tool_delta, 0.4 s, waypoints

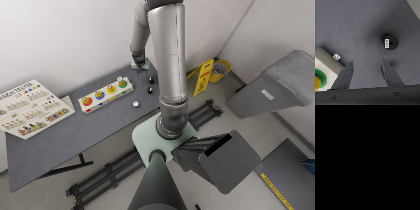R -110 638 494, 0 100 0, 99 0 -10, 54. Base. Camera 756, 0 93 37, 100 0 0

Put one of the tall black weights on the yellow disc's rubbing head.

R523562546500500500500 B500500500
